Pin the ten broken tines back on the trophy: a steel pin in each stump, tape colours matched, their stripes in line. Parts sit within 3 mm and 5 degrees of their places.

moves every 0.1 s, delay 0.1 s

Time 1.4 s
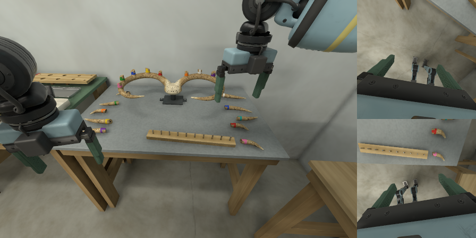C538 R541553341500600500598500520110e600512294 L440571299500600500598500520110e378526253 E489538

hold
R500497500e500504502 L500497500e500504503
R500491500e500508505 L500491500e501509504
R501483500e499507507 L500483500e502508505
R501476500501500500500e497501506 L500476500501500500500e503502505
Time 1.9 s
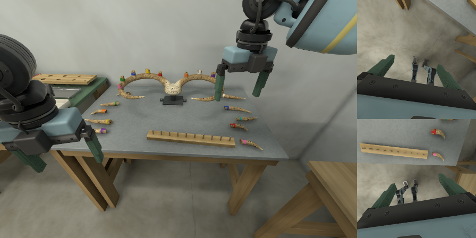C538 R541552342500600500598500520110e600516295 L439570299501600500598500520110e378530254 E489538

R500475500e496496504 L500476500e504498504
R500479499e496494503 L500480500e504496503
R500481500e496491502 L500481500e504492502
R500484500e497491502 L500483500e503491501
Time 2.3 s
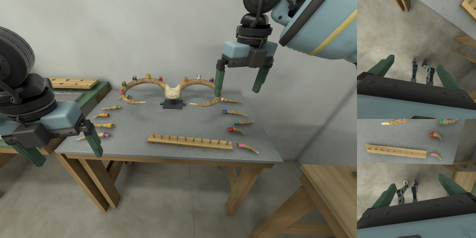C538 R541550344500600501598500520110e598523299 L439568301501600501598499520110e379537258 E489538

R500481500e496489502 L500481500e504490502
R500479500e495488501 L500479500e505489501
R500480500e495488501 L500480500e505490501
R500486501499500500500e496490501 L500485500e504491500
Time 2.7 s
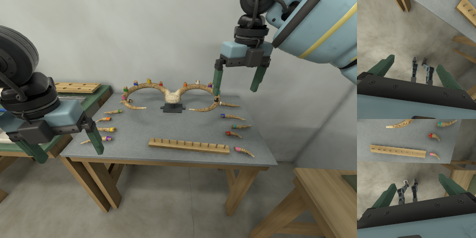C538 R540550346500600501598500520110e596528302 L438568304501600501598499520110e380542261 E489538

Re497496501 L500494500499500500500e504498501
Le502504501
R500502500
hold
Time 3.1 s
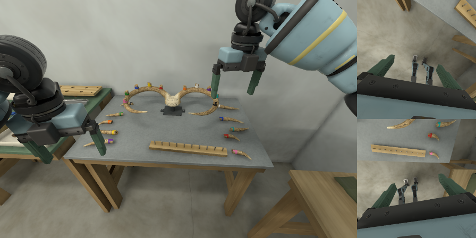C538 R540554348500600500598500520110e594531304 L438572305501600499598499520110e381546262 E489538

hold
hold
B503500498
B512500494
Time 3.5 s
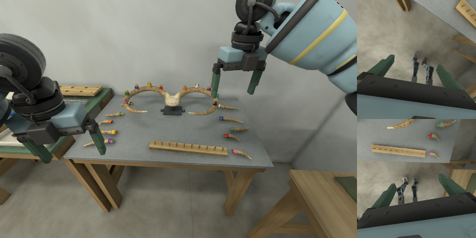C538 R540553348500600500598500520110e594531304 L438571305501600500598499520110e381546263 E489538

B523500488
B535500482
B545500476
B553499472
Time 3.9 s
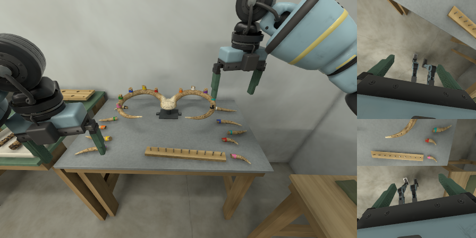C538 R540553348500600500598500520110e594531303 L438571306501600500598499520110e381546260 E489538

B559499469
B564499466
B567499464
B567499464
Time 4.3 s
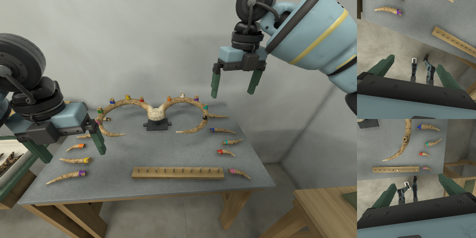C538 R540553348500600500598500520110e594531302 L438571305501600500598499520110e381546258 E489538

B565499466
B560499468
B553499472
B546499475
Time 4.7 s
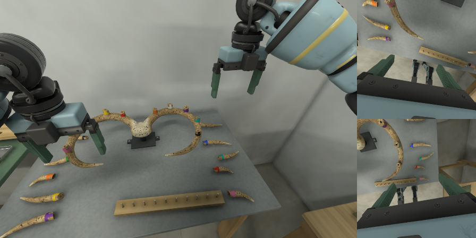C538 R540553348500600500598500520110e594531302 L438571305501600500598500520110e382546258 E489538

B537499480
B526500486
B514500493
hold
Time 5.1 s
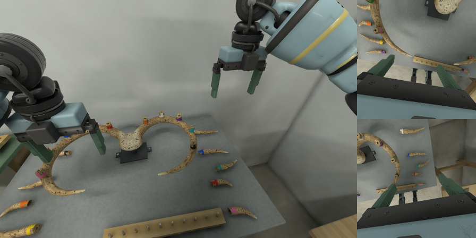C538 R540553348500600500598500520110e594530303 L438571305501600499598500520110e382546261 E489538

hold
hold
hold
hold
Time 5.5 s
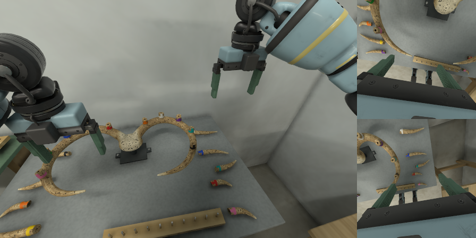C538 R540553348500600500598500520110e594531305 L438571305501600500598500520110e381546263 E489538

hold
L500500500
hold
hold
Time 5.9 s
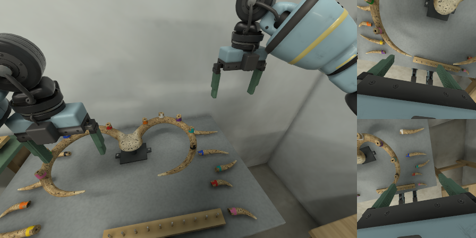C538 R540553348500600500598500520110e594531304 L438571306501600500598499520110e381546263 E489538

E501501
E514510
E534523
E548533
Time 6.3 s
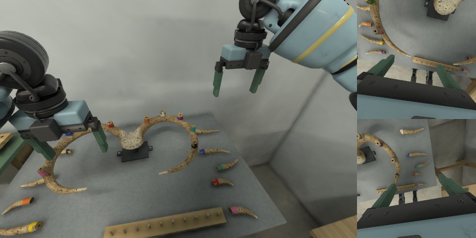C540 R546552346500600500599500515110e598530300 L442570309501600500599500515110e383546269 E491540

E543530
hold
hold
hold
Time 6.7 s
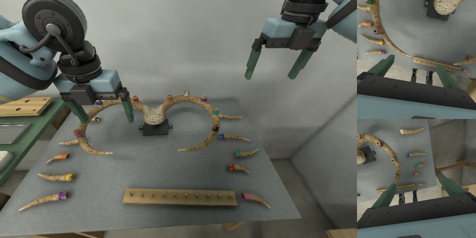C545 R562550340500600500600500501110e607528286 L454568317501600500600499501110e390544286 E499545

hold
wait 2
R499501499500500500460 L500501499500500500460
R492508493501500500460e504498497 L501504496500500500460
R484516485502500500460e510494492 L501509492500500500460e496498497
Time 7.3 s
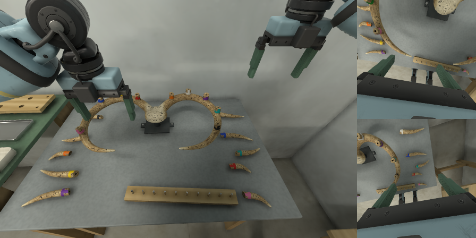C546 R563550339500600500600500500101e608528285 L455568317501600500600499500101e391544287 E500546

R476524478504500500460e511491490 L502515488500500500460e491497494
R471529473504501500460e509494492 L503519485500501500460e490495493
R471529473503501500460e505501497 L504522482500501500460e490493493
R472527476504501500473 L504524481500501500473e491492493
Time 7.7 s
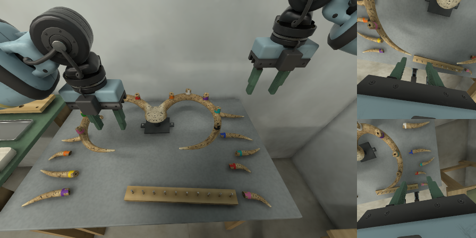C546 R553560331501600505600499500044e612525282 L456574313500600500600500500044e388543285 E500546

R470529475505501500500 L504526481e494500495
R468530472507501500500 L504525481e495507496
R467532471508500500500 L504525481
R466532471508500501500 L504526481500501500500
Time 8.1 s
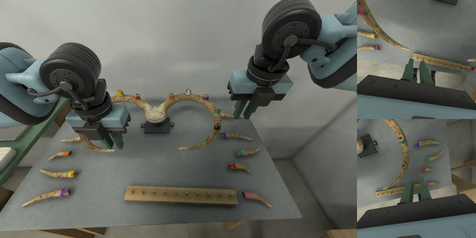C546 R541572319501599513600499498017e611528283 L457585305500600500600500499017e384542282 E500546

R466533471507501501500 L504526482
R466532471507501500500 L504526482500501500500
R467533471507501500500 L503527483
R467534471507501500500 L503528483500501500500
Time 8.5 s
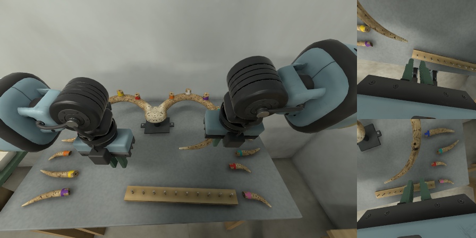C546 R526586306501597524600499497017e602533289 L459596297500600500600500497017e384548282 E500546

R468535472508501500500 L503528486500502500500
R469536473508501500500 L502529489
R472536476507501501500 L501527494
R476535480506501501500 L500523497
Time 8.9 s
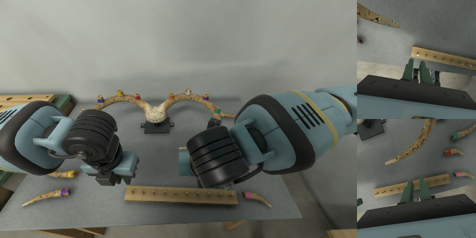C546 R512601294502594535600499496017e585540297 L460608290500600500600500495017e384555281 E500546

R485531487504500500500 L501518499
R493525494502500500500 L500512500
R499514499 L500506500
hold
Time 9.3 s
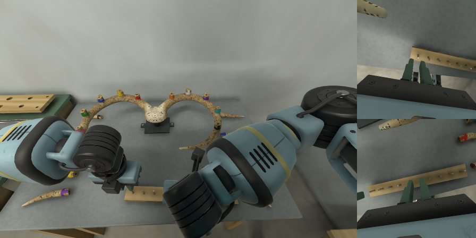C546 R505615288502591541600500495017e572550299 L460616289500600500600500495017e384560280 E500546

R500500500
L500500500
R500500500
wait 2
R502511502500499500500 L503511503e503502502
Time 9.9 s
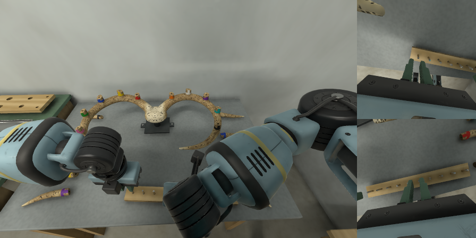C546 R505616288502591541600500495017e572550299 L460617289500600500600500495017e384560280 E500546

R504521504500498499500 L504521505500499499500
R503524504 L503524504
R501520502 L502520502500499500500
R500512499 L501512500
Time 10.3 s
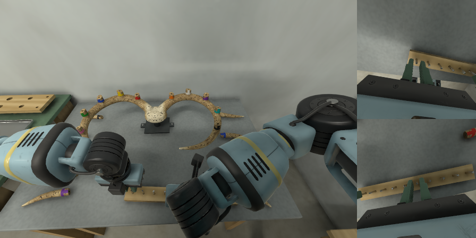C546 R506624289502591541600499497017e573555299 L461625291500600500600500496017e385564280 E500546

hold
R500500500
R500500501500500500483 L499500500500500500483
hold
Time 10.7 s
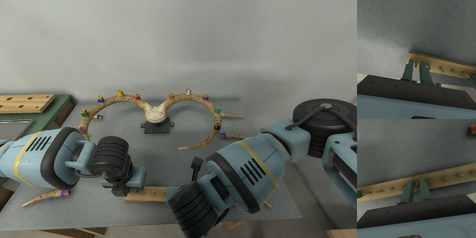C546 R507626289502591541600499497017e573556299 L462627291500600500600500497017e386564280 E500546

R500500500
hold
hold
hold
R500487500 L500487500
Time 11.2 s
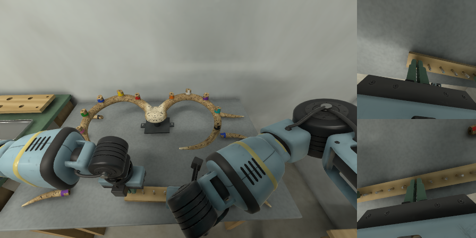C546 R506626289502591541600499497004e573556299 L462627291500600500600500497004e385564280 E500546

R498473502500499500500e499480502 L499474501500499500500
R490463509500497500500 L493461504500497500500
R480461517500494501500 L487455509500494500500
R473462527500492501500 L480453514500492500500
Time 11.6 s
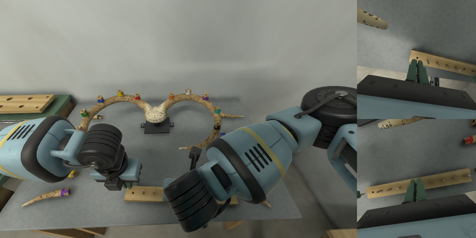C546 R504614292500591541600500500004e573549300 L460614292500600500600500500004e384560280 E500546

R472465533500492501500 L476455517499492500500
R473467539499493501500 L474456519499492500500
R476469541500494501500 L473458520500492500500e486476488
R482470544500495500500 L471460522500492500500e488477488
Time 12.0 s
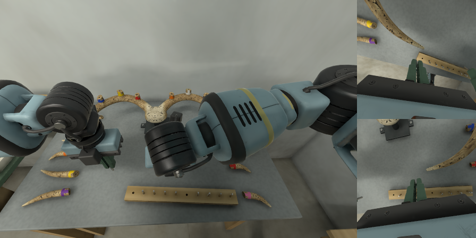C546 R492599307495592540599501511004e570539300 L449595300501600499599499512004e377549276 E500546

R488470546500496500500 L470461524500492500500
R494471549500497500500 L469465527500491501500
R498473550501498500500 L467469529500490501500
R501475551 L465475531500489500500
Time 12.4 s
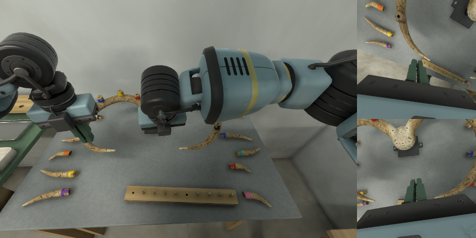C546 R488587327493592539599501516004e569533300 L436579311500600499597500525004e373541271 E500546

R502477551 L463481532501489500500
R504480552500499500500 L464493531501489501500
R506482554 L469504527500490501500
R507486555501499500500 L480514518500493501500
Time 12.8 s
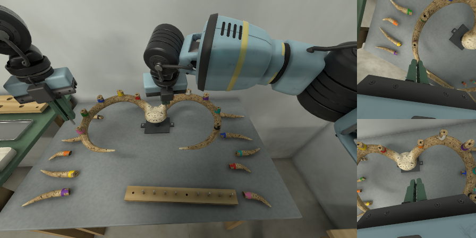C546 R489577349493592539598501518004e565530299 L421573324500600500592500540004e371539269 E500546

R507491554 L491518509501496500500
R506498550501499500500 L497514503
R504505545
R503513533501499500500
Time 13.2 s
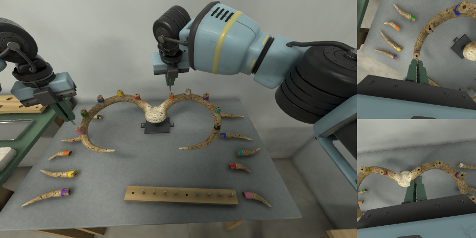C546 R492575371492592539598501519004e556531299 L417579327500600500589500545004e370541268 E500546

R502519519
R501516509501499499500
R501508503
hold
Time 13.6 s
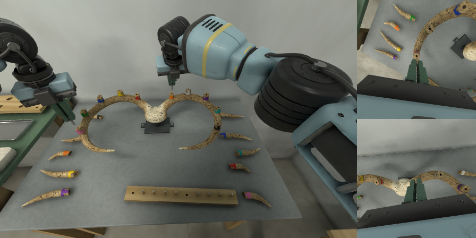C546 R492581379492591540598500520004e547535299 L417579327500600500589500545004e370541268 E500546

hold
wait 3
R499500501
R498500502 L499500502
R497501503 L498501504
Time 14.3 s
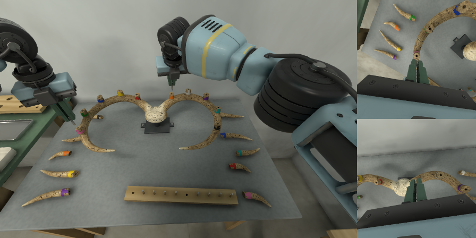C546 R492581379492591540598500520004e547535299 L417579327500600500589500545004e370541268 E500546

R498503503 L499502504
R499505502 L500504502
R500506501 L500505500
R500506500 L500506499
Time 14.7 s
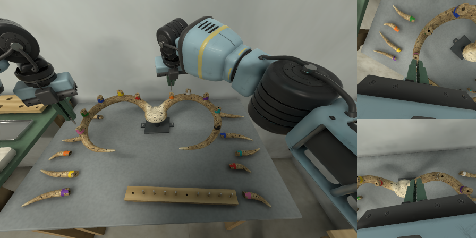C546 R492582380492591540598500520004e544536298 L417580329500600500589500545004e371542269 E500546

R500505500 L500506500
R500505500 L500506500
R500506500 L500505500
R500506500 L500505500
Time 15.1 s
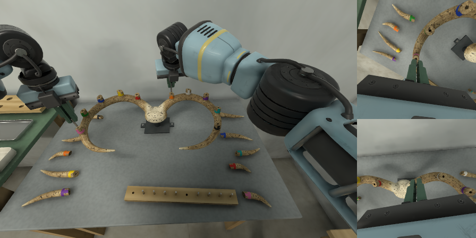C546 R491584380492591540598500520004e544537298 L417582329500600500589500545004e371543268 E500546

R500506500 L500505500
R500506500 L499506500e500498500
R500506500 L500506500
R500506500 L500506500
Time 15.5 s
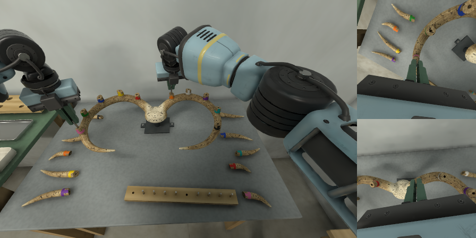C546 R492587380492591540598499520004e544539298 L417584329500600500589500545004e370543268 E500546

R500505500 L500505500
R500506500 L500505500
R500506500 L500506500
R500505500 L500506500
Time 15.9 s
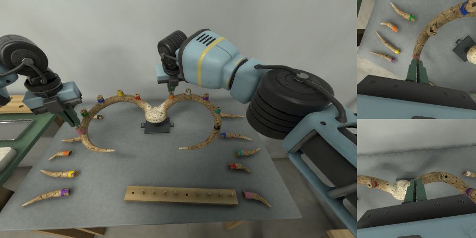C546 R491589380492591540598500520004e544540298 L417587329500600500589500545004e370543268 E500546

R500503500 L500504500
hold
hold
R500501500500500500513 L500501500500500500513
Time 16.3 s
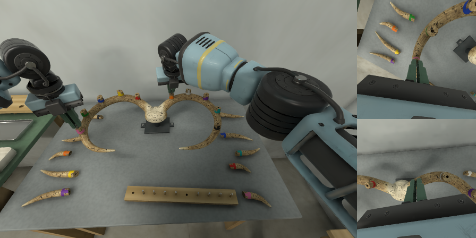C546 R491591380492591540598500520004e545541299 L416588329500600500589500545004e370544268 E500546

hold
hold
hold
R500495500 L500496500
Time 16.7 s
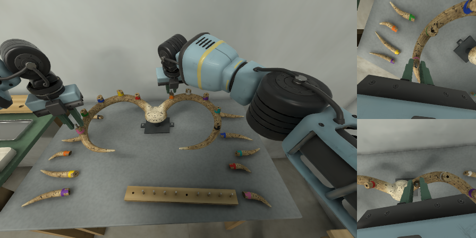C546 R491591380492591540598500520017e545541298 L416589329500600500589500545017e370544268 E500546

R500484499 L501487500
R502476493500501501500 L502480499500501500500
R506476482499503500500 L506480495500503500500
R509479472499504500500 L511482492500504500500
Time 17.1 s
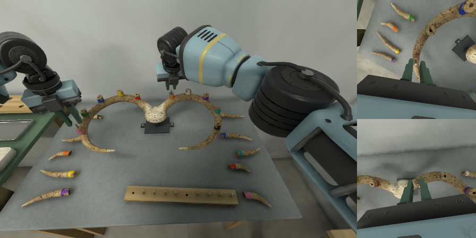C546 R492585379492591540598500520017e547538299 L417584328500600500590500544017e370543268 E500546

R511484462499505500500 L519487487499506501500
R514490453499505500500 L527493481500507501500
R516496448497505500500 L533500477500508500500
R517499445496505499500 L535506475500508499500
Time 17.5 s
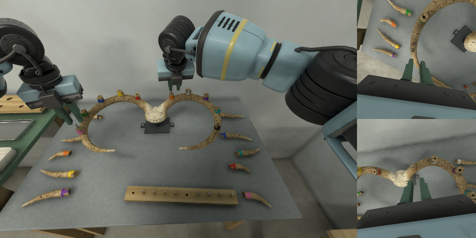C546 R496578364494591540599500513017e564532300 L425578323499600500593500537017e372541270 E500546

R517503445495506499500 L534512475499508500500e508502509
R517506445494506499500 L534517476499508500500e510503511
R518510445494506500500 L534520477500508500500
R517515446494506500500 L532522477500508500500
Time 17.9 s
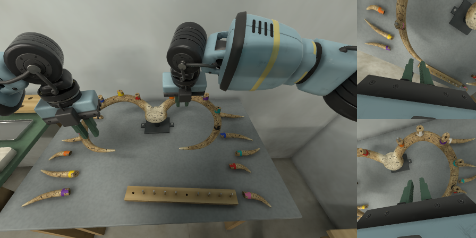C546 R503579341498594535600500505017e578529298 L440583312500600500597500525017e375542273 E500546

R515520448496506499500 L531523478500508500500
R513524450498506499500e513505497 L530525479500508500500
R511528452500505499500 L529526479499507500500
R510530454502505500500 L529526480499507499500
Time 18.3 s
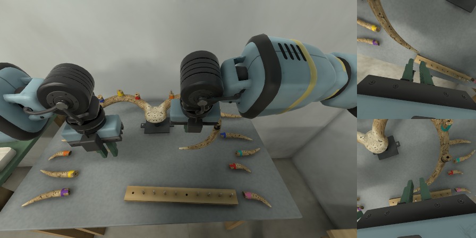C546 R510586318501595530600500496017e586531296 L453593303499600500599501514017e380546279 E500546

R509534455504506500500 L528529480500507499500
R508535458505506500500 L527530481500507500500
R506538461505505500500 L523532483500507500500
R505541466505505499500 L519533487500506500500
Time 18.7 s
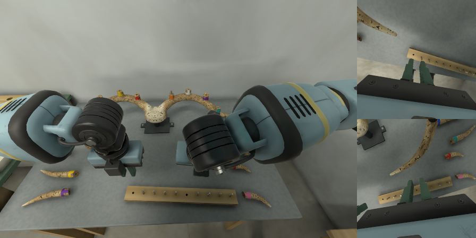C546 R514600299504593535599500488017e586538297 L465605294500600500600500503017e389554285 E500546

R503538477504504499500 L511530493500504500500e510514504
R501530489 L504523498
R500519497 L501514500
R500508500
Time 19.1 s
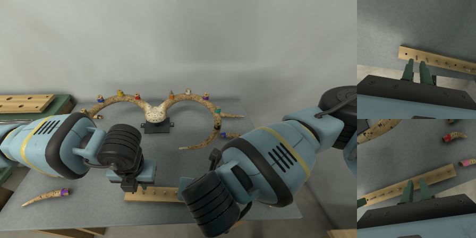C546 R515615288507591540599500483017e580549298 L470617290499600500600501497017e394560287 E500546

hold
hold
hold
R500508500 L500508500
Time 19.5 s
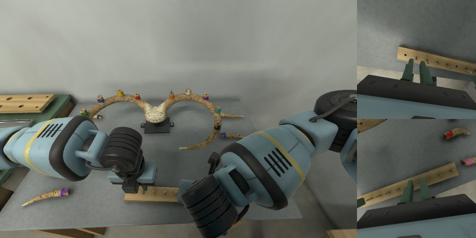C546 R515617288507591540599500483017e580550298 L471618290500600500600500497017e394561286 E500546

R501517500 L500517500
R501520500 L500520500500501499500
R500517501 L500517500
R500510500 L500511500
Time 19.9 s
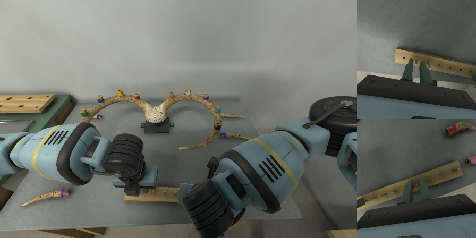C546 R516624288507591540599500483017e580554298 L471625290500600500600500496017e394564286 E500546

hold
hold
R500500500500500500483 L500499499500500500483
hold
L500500500
